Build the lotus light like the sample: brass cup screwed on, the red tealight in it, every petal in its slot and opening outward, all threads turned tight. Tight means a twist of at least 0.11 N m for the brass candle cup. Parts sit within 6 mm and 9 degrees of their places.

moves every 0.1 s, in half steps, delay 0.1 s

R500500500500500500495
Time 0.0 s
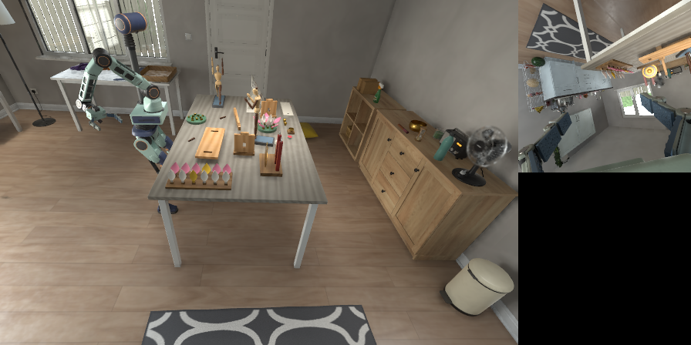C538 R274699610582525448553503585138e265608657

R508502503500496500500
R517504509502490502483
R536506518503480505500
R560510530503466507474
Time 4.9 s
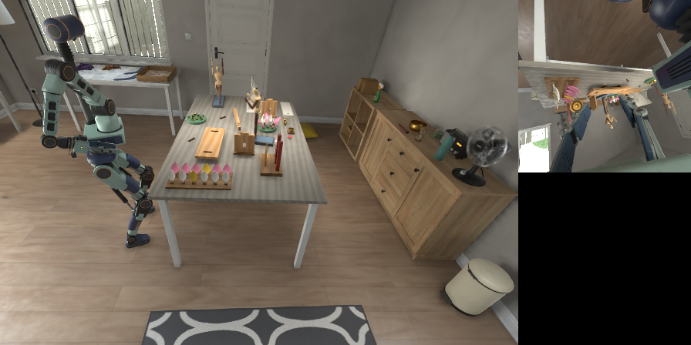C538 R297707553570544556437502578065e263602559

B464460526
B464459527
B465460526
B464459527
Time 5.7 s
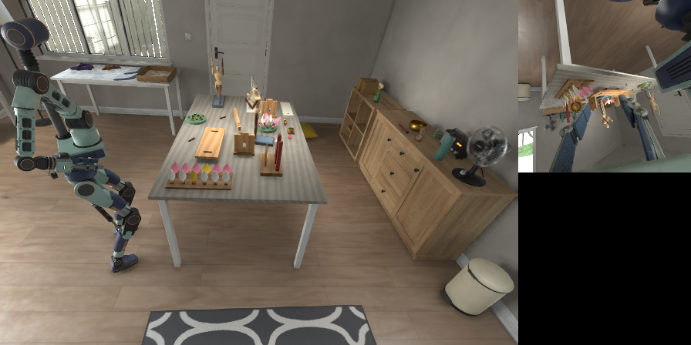C538 R296707514560544567425502567065e262602513

B463459527
B464459527
B464460527
B465460526
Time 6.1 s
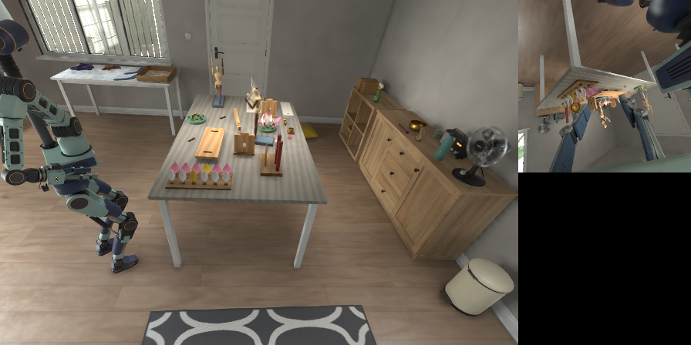C538 R298707493554544571420502560065e264602490

B465460526
B465460526
B465461526
B466462525
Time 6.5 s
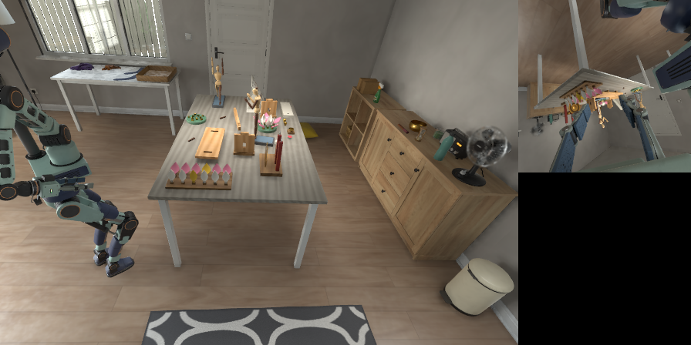C538 R302707474549544576415502553065e269602469

B467464524
B467464524
B468464524
B469465523
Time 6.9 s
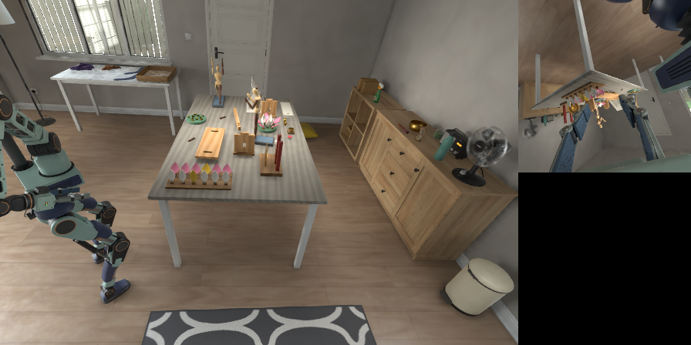C538 R307707457543544579412502547065e274602448

B470466522
B471467522
B472469521
B473470520
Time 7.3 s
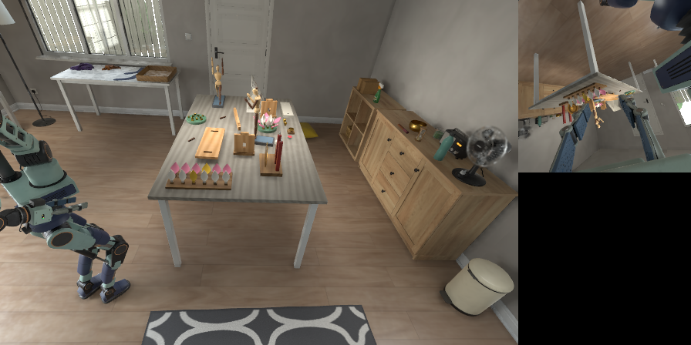C538 R313707441537544582409502540065e280602430

B473471519
B474471519
B476473518
B477475517
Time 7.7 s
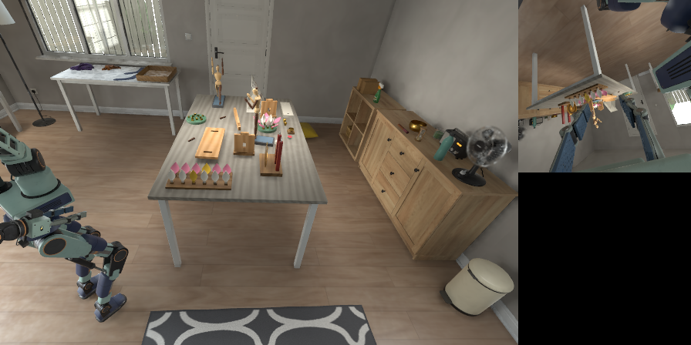C538 R318707427532544584406502535065e287602415

B479477516
B480478515
B480478514
B481480513
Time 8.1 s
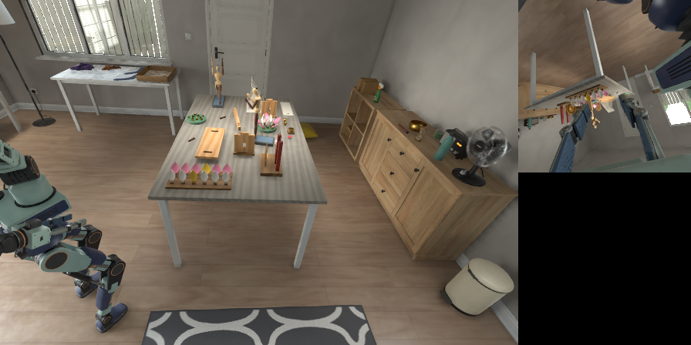C538 R324707417528544585405502530065e293602403

B483482512
B486484511
B487485510
B488486509
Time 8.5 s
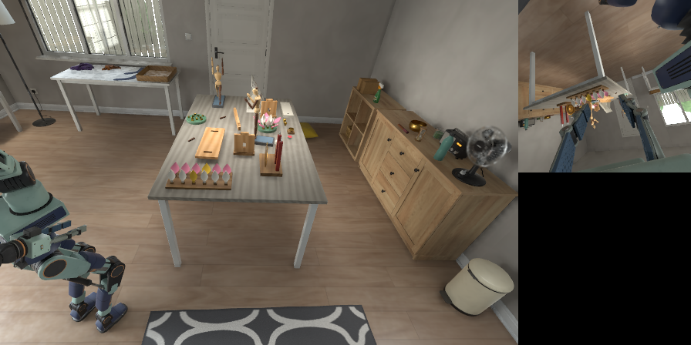C538 R328707409524544586404502526065e298602394

B489488508
B490490507
B492492505
B494494504
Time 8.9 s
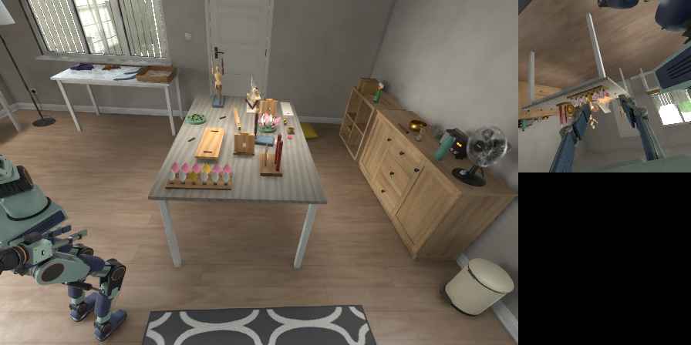C538 R331707404522544587403502524065e301602388

B496495503
B497496502
hold
hold
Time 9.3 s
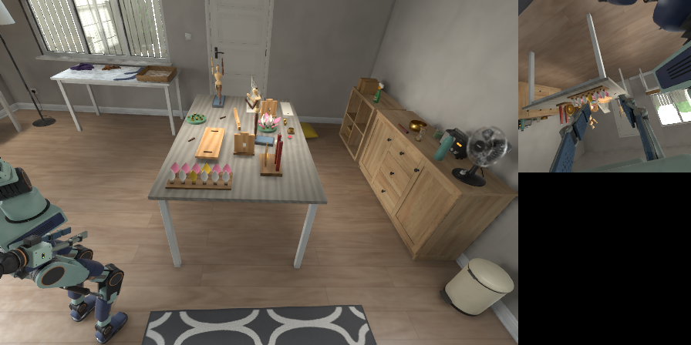C538 R333707401521544587403502523065e303602385

B500499501
B500498501
B501497500
B502496500
